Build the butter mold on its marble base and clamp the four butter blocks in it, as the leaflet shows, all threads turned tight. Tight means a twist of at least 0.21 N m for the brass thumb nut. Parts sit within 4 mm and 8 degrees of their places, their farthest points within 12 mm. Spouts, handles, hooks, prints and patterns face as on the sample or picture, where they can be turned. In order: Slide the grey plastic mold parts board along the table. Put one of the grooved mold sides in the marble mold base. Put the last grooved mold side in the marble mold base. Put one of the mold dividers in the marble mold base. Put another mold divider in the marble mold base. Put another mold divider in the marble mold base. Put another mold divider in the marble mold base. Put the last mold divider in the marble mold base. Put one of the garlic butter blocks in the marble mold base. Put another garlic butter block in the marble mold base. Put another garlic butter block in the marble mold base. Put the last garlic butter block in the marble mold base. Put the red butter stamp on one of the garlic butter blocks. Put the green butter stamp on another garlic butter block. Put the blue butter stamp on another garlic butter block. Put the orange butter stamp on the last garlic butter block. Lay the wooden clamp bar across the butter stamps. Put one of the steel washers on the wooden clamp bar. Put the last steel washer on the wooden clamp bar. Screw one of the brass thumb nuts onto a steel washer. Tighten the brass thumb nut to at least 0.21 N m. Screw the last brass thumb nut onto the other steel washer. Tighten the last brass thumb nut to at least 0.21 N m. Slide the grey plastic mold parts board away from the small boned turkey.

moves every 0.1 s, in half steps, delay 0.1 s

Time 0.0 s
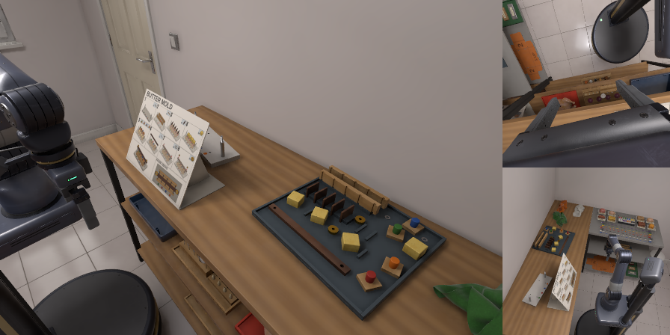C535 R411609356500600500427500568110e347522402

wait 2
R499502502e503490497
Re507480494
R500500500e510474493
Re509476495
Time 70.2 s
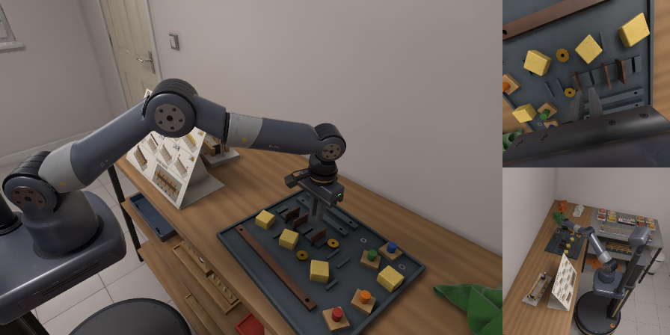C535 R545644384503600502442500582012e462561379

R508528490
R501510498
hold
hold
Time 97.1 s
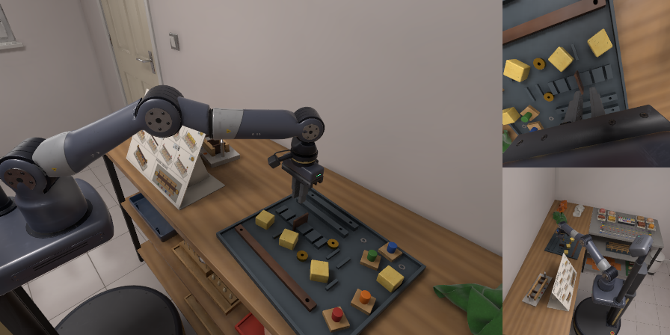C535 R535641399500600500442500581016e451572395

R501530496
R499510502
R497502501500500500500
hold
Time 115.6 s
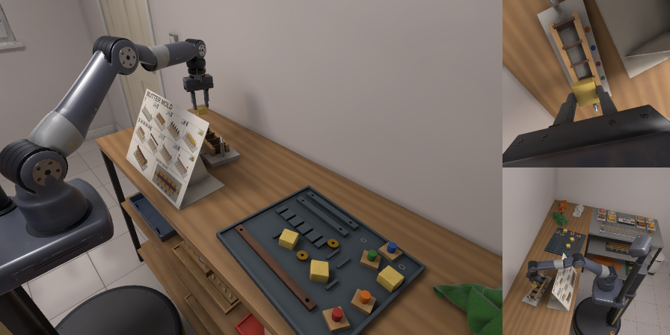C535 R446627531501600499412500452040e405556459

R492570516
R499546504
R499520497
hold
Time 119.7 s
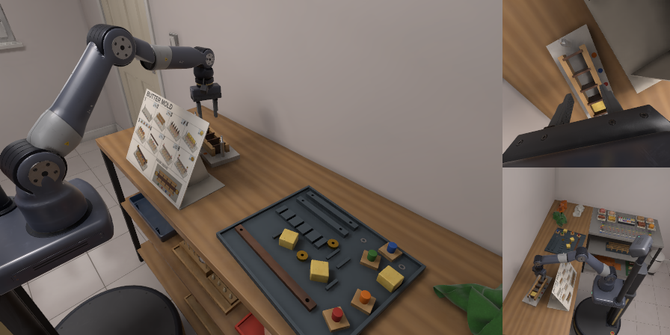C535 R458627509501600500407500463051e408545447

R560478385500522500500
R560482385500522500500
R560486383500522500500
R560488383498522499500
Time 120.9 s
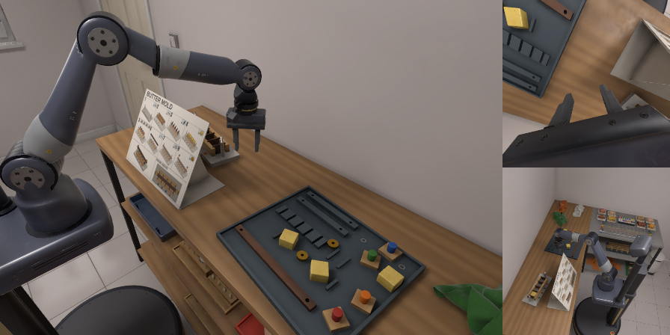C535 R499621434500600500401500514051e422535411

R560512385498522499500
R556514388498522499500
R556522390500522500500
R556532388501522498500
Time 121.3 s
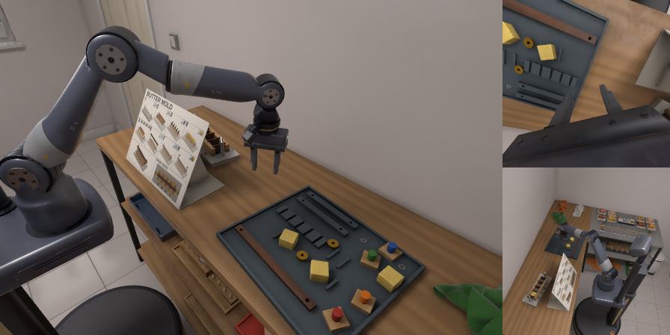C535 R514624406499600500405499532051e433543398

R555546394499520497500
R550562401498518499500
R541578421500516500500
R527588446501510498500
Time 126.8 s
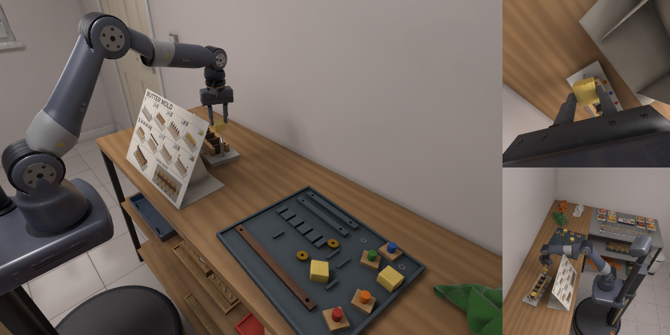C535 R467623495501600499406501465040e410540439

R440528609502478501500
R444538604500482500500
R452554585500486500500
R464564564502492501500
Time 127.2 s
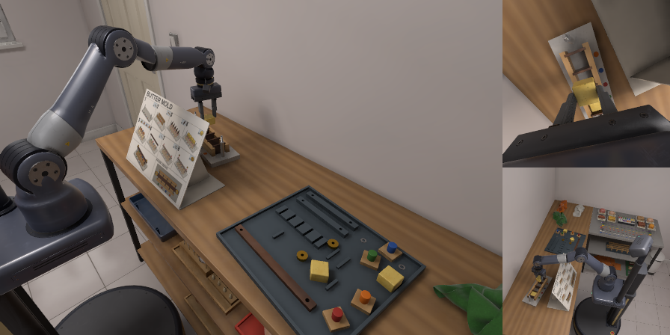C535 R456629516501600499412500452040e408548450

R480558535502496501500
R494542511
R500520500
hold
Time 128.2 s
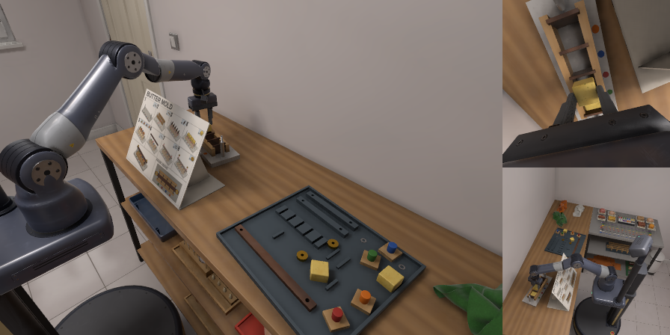C535 R451643525500600500414500449040e408558457

hold
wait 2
R499502497
R499512497
R499520497
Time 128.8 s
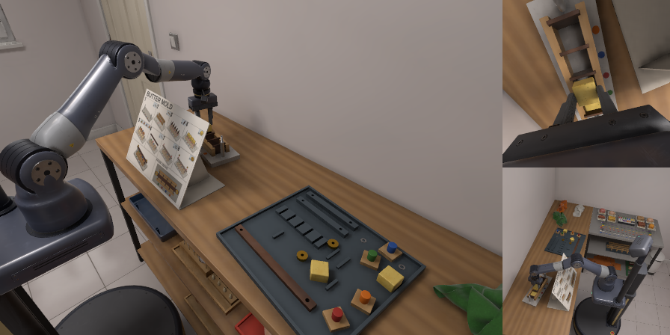C535 R451643525500600500414500449040e408557457

R499526497
R499528496
R501524496
R501514498
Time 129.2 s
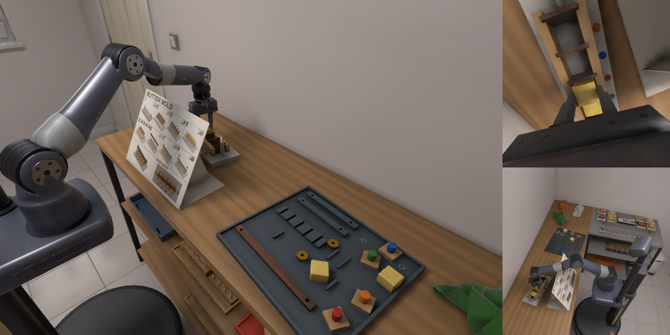C535 R451649525500600500414500449040e409560458

R499506497
hold
hold
hold
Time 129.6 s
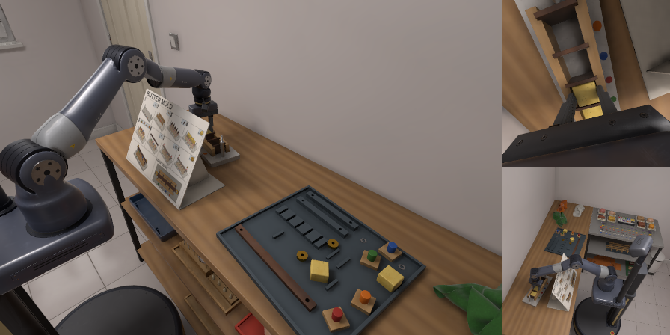C535 R451651525500600500414500449040e409560459

R501498498500500500511
hold
hold
hold
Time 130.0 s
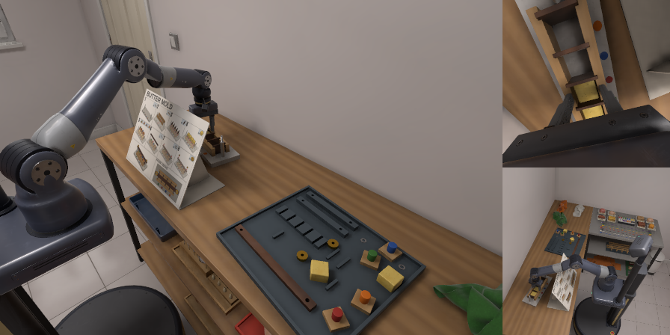C535 R451651525500600500414500449051e409561459

R499494497
R499480496
R504462489
R519444468
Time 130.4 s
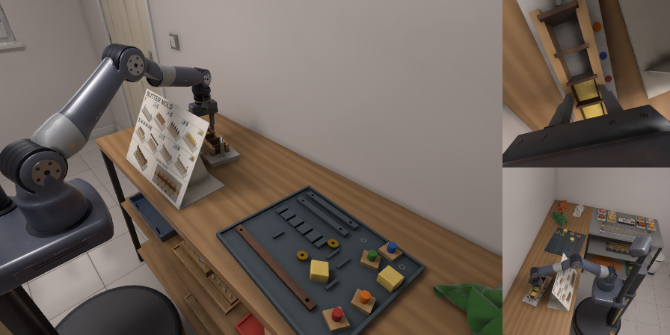C535 R451648525500600500414500449051e409560458

R535434446
R551442422
R563454405500498500500
R570470397
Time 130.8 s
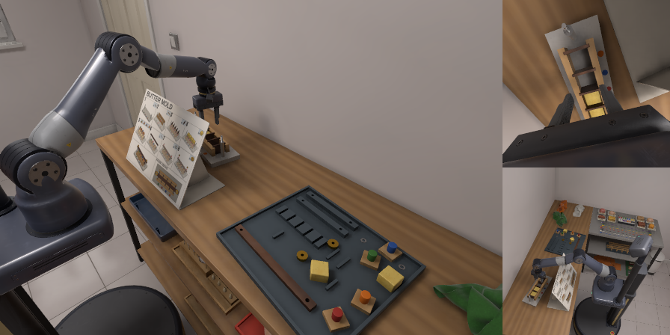C535 R462635509500600500414500448051e412548447

R571480395500498500500
R571490395500498500500
R571494395
R572498393498498499500
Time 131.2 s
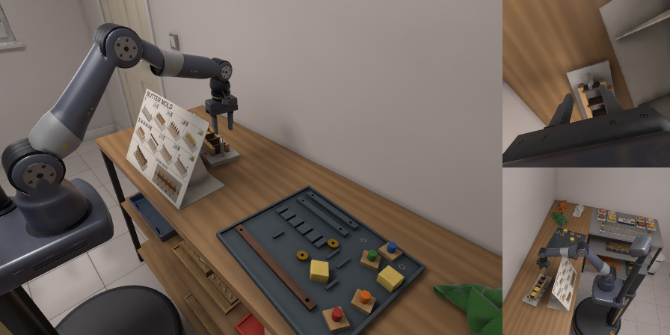C535 R477633487500600500415500447051e418543435

R572502393
R571504395500498500500
R570504397500498500500
R570504397
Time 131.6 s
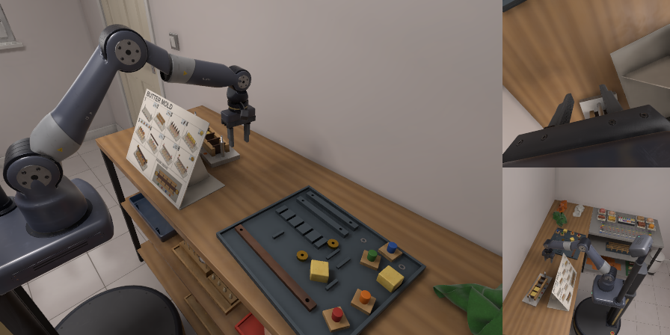C535 R491633467500600500416500446051e424543427

R571506395501498498500
R571508395
R571510395498498499500
R571512395498498499500
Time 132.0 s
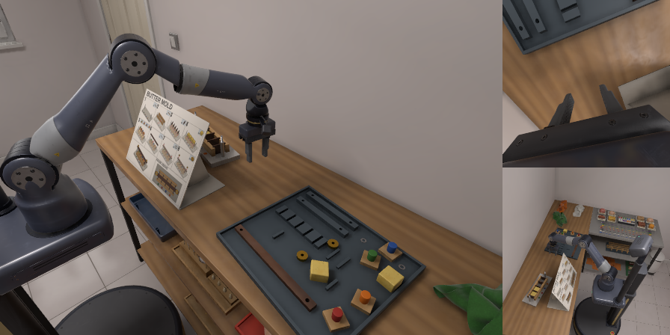C535 R507635444500600500417500445051e432547417

R568516396
R568520398501498498500
R567524400
R560532410500498500500
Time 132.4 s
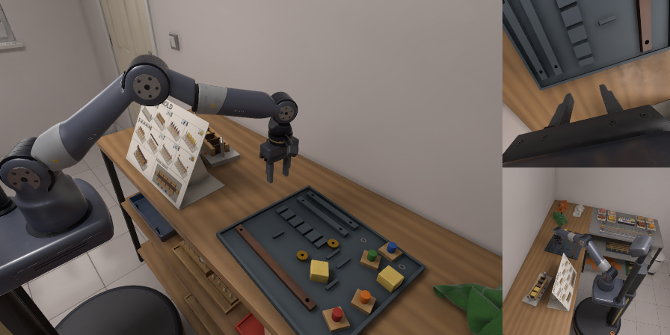C535 R523639422500600500418500443051e442556407

R548540425
R531540451
R514532477499500497500
R502516494
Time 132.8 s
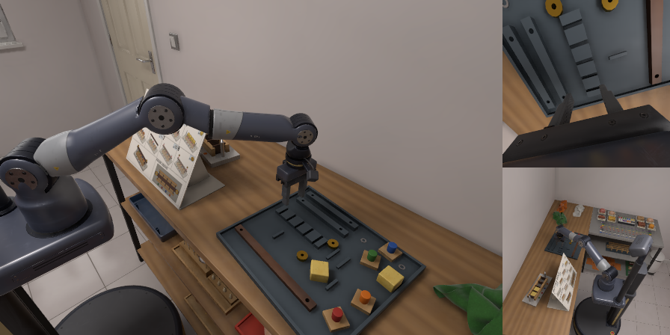C535 R533648408500600500418500443051e451571399

R498502499
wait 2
R498498499
hold
R497498501
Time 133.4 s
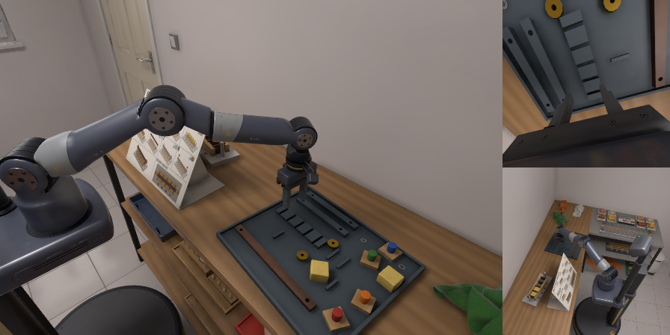C535 R533649408500600500418500443051e451571399

R495498503
hold
hold
hold
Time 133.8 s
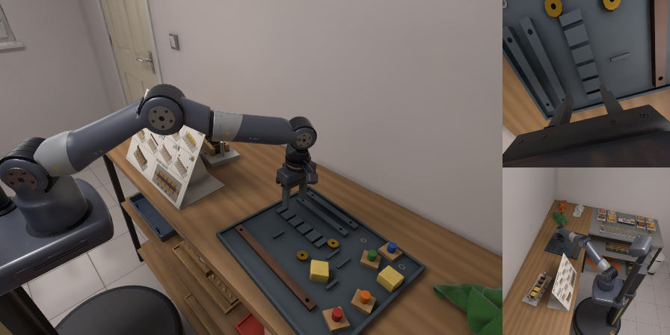C535 R532649408500600500418500443051e450571399

B500497500
B500490500
B500479500
B500467500
R501500496 B500456500
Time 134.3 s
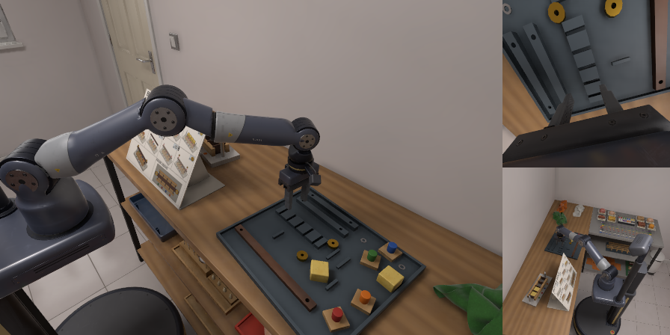C535 R535649405501600499418500443051e453571396

B500449500
B500442501
B500438501
B500436500
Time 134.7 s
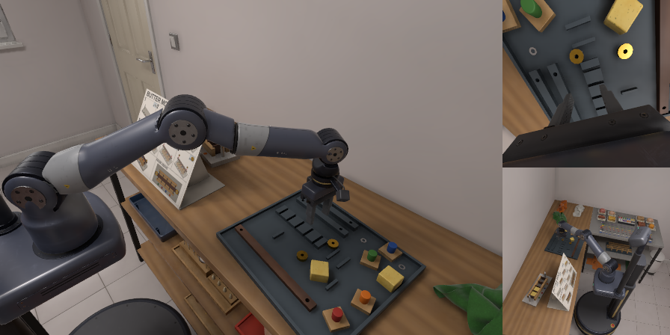C535 R550649389500600500418500443051e468571380

B500434500
B500435500
B500439500
B500446500
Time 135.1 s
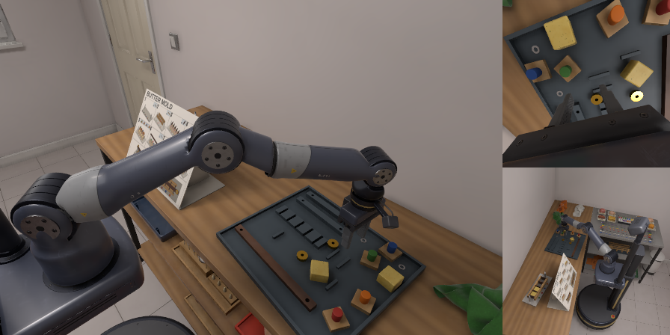C535 R569649368500600500418500443051e487571359

B500453501
B500462500
B500471500
B500483500
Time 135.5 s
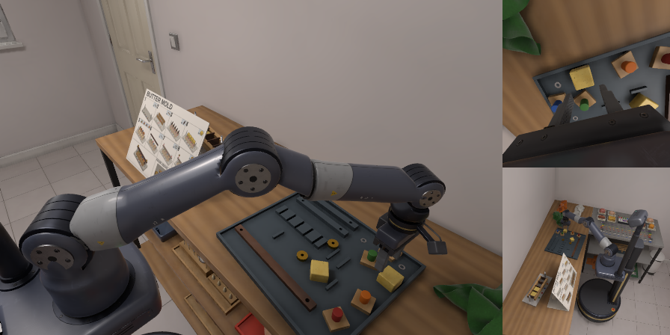C535 R583649352500600500418500443051e501571343

hold
hold
hold
hold
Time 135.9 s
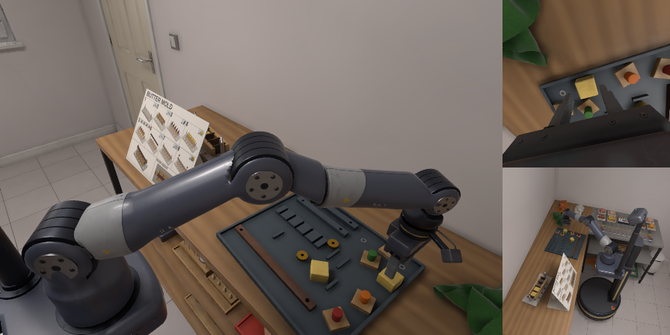C535 R586649349500600500418500443051e504571340

R498500499
R497508503
R494520504
R495532503
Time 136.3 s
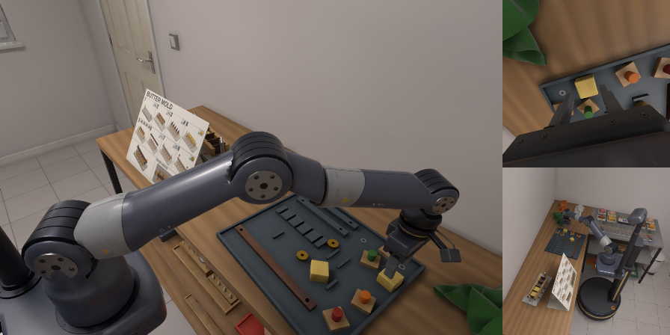C535 R585651349500600500418500443051e504572341

R497534501
R498528499
R498516499
R498506499
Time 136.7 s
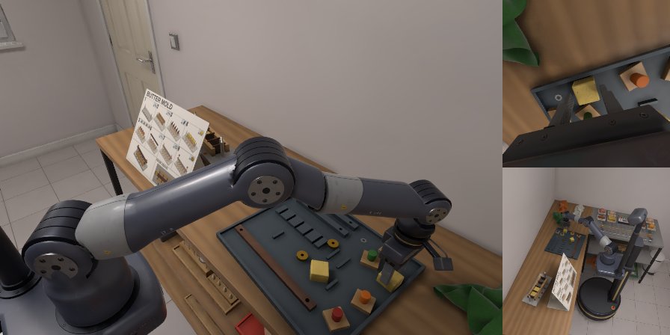C535 R585657350500600500418500443051e505574341

hold
hold
R498498499500500500487
hold
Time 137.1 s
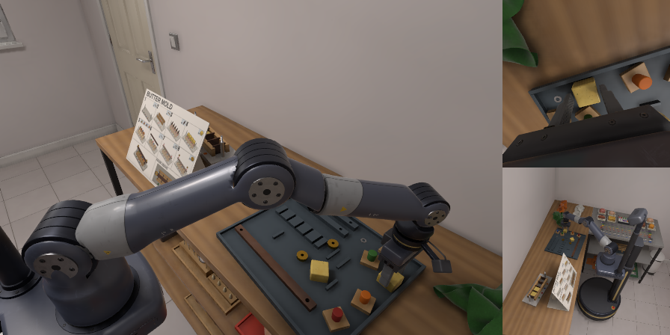C535 R585658350500600500418500443046e505574341

hold
hold
R498496499
R498480499
R495462503
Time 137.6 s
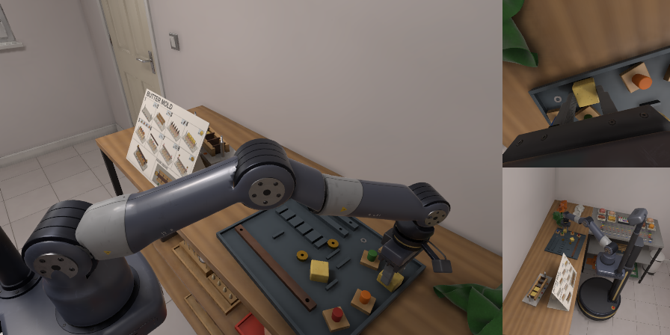C535 R585658350500600500418500443041e505575341

R482442521
R464432543
R448434567
R434446583500502500500
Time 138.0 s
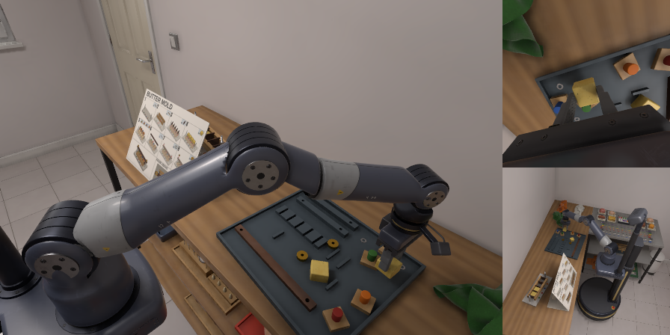C535 R582647354500600500418500443040e501566343

R428456594
R426464593500502500500
R426470595
R426474595
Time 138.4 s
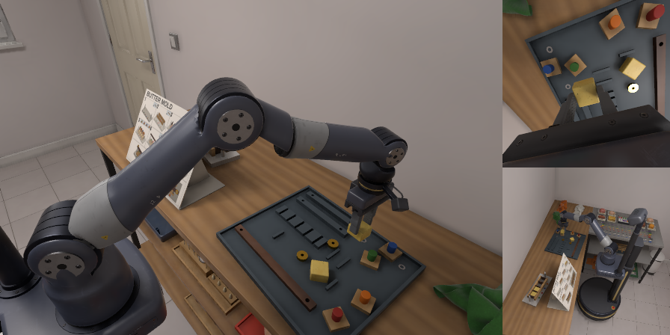C535 R565637377501600499417500444040e487548354

R426476595502502501500
R425480597
R425482597500502500500
R426484595499502502500
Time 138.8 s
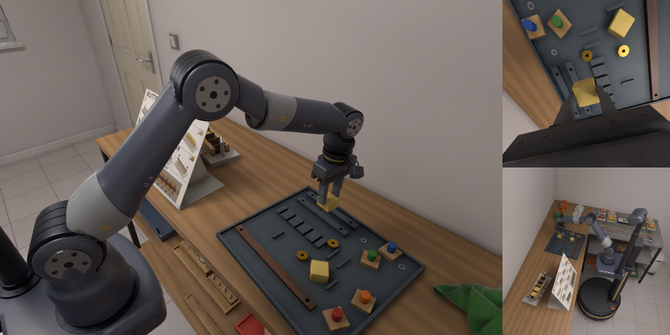C535 R551633395501600500417501445040e480543361

R425482597
R423484596502502501500
R423486596
R426486595500502500500
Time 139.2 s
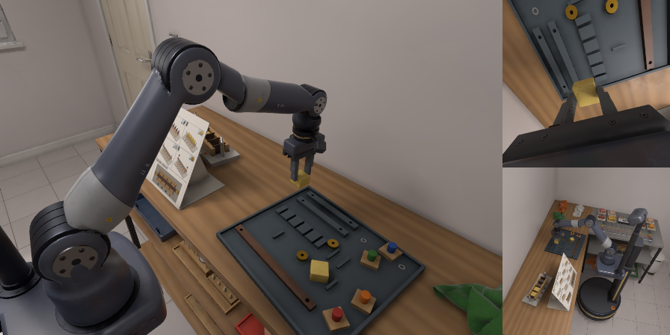C535 R534630417501600500416500446040e471540370

R427486596
R426486593
R426488595502502501500
R423490596
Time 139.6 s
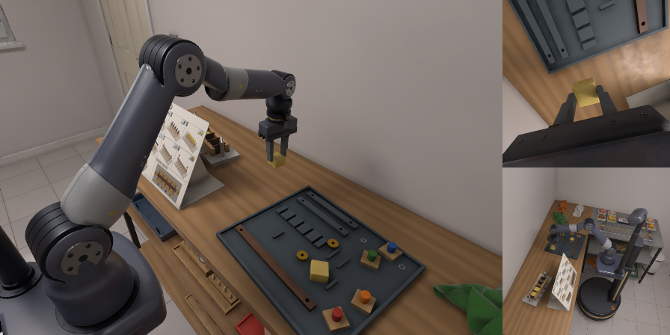C535 R518627438501600499415500447040e464541380

R425492597500502500500
R428492594
R433498585
R442502573
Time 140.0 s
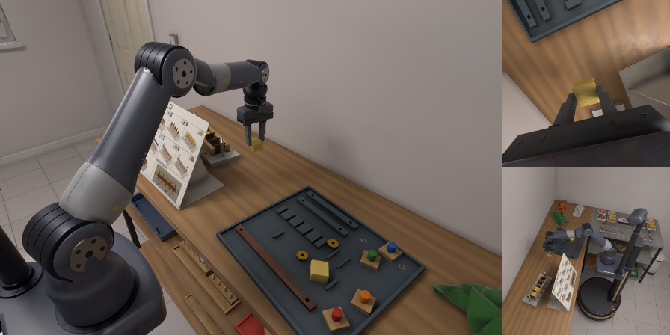C535 R502625460501600499415501448040e457546391

R459508552
R475512530
R490508511
R497500501502502501500
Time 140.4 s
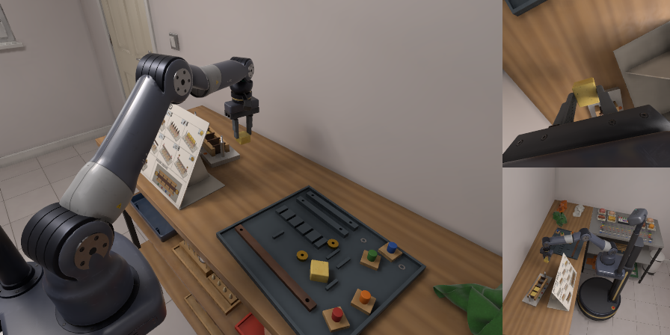C535 R492628473501600499415501448040e454554399

hold
hold
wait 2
R501498496
R502498494
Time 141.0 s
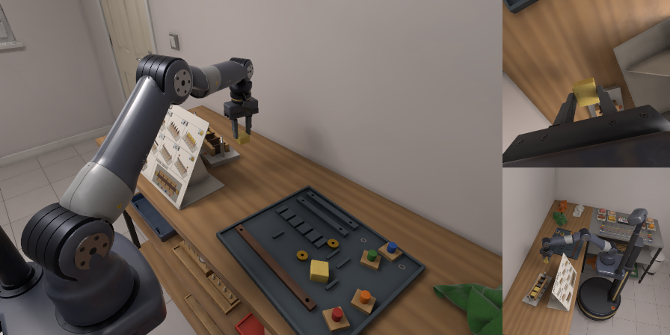C535 R492628473501600500414501449040e454553399

hold
hold
hold
B500504500
B500513500
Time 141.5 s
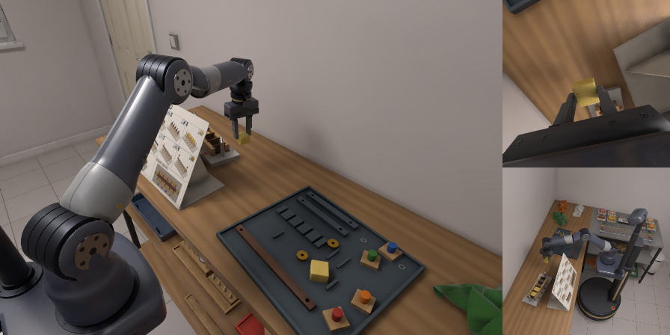C535 R492628473501600500414501449040e454553399

B500527500
B500541500
B500550500
B500557500
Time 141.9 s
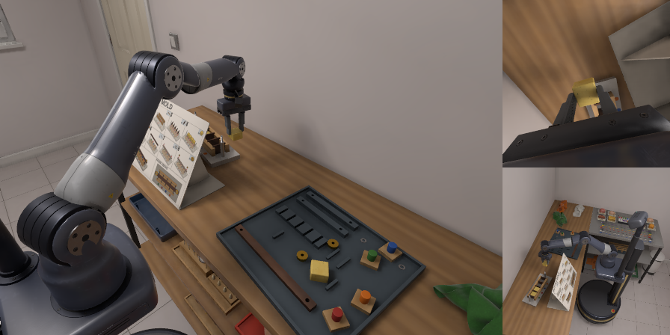C535 R484628483501600500414501449040e447553407

B500559500
B500560500
B500554500
B500547500
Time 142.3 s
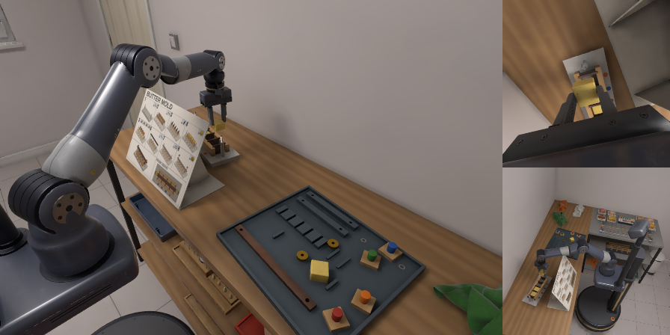C535 R466628502501600500414501449040e430553426

B500536500
B500523500
hold
hold
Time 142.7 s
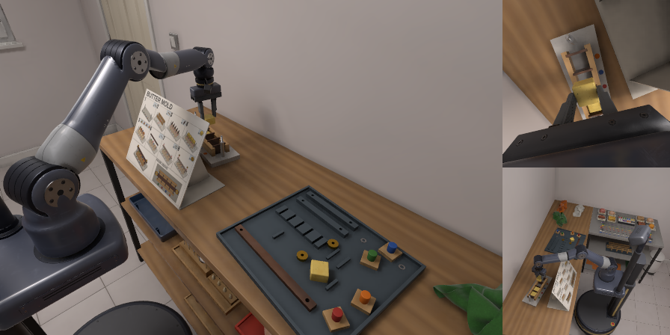C535 R457628513501600500414501449040e419553438

hold
hold
hold
hold
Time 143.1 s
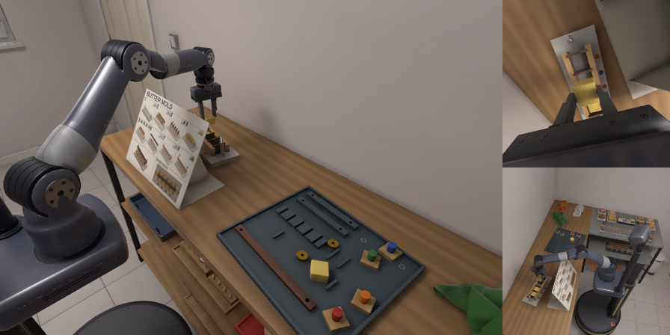C535 R457628512501600500414501449040e419553438

hold
R500512500
R501528503
R503550505
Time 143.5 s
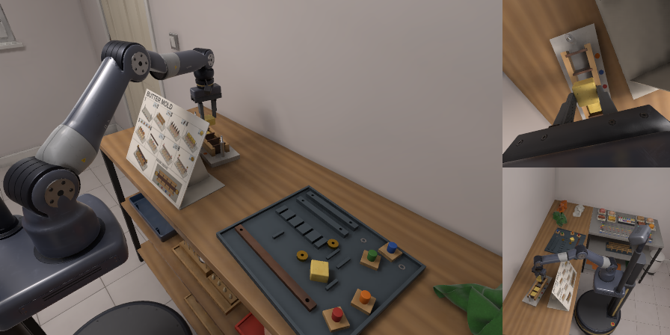C535 R457630513501600500414501449040e419554439

R503560503
R502550501
R501534498
R501516498
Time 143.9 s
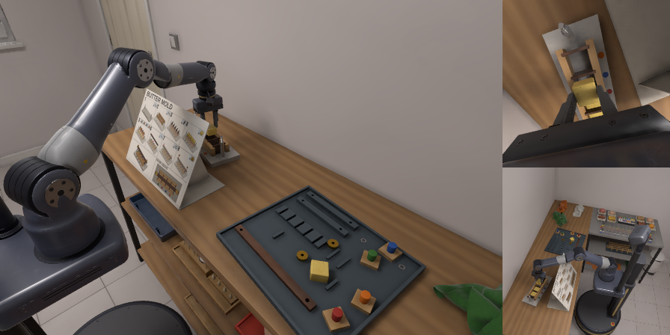C535 R458641514501600500414501449040e420559441

hold
hold
R499500497
R499502497
R499512497
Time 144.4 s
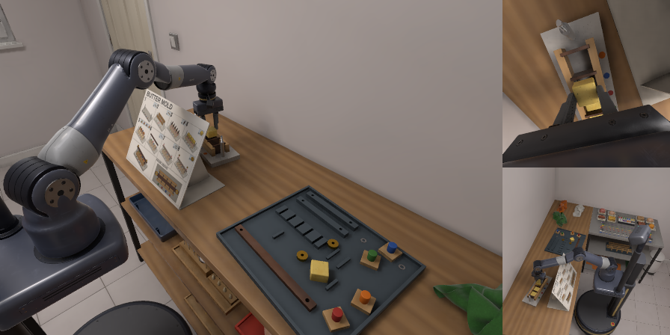C535 R458643514501600500414501449040e420560442

R499520497
R499526497
R499526497
R499522497
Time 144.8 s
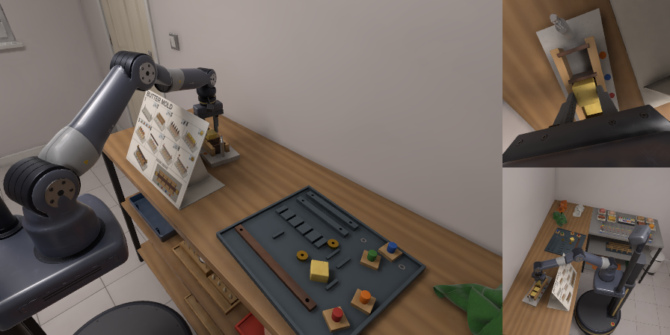C535 R458647514501600500414501449040e421561443

R501514496
R501506496
hold
hold
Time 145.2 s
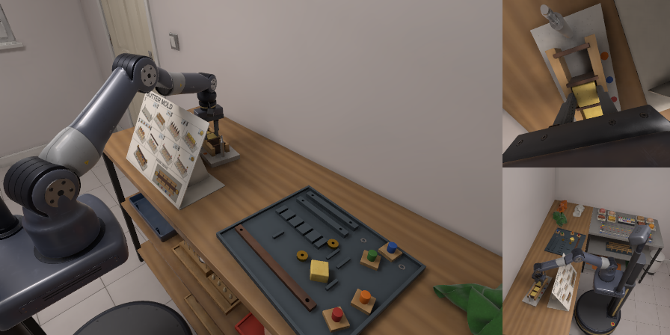C535 R458651514501600500414501449040e421563443

hold
R499498497500500500511
hold
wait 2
R501488498
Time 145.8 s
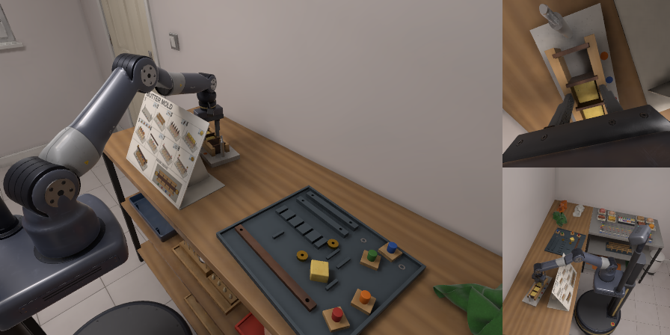C535 R457651514501600500414501449051e421563443

R501470496
R504442489500502500500
R510416476500504500500
R524404455500506500500
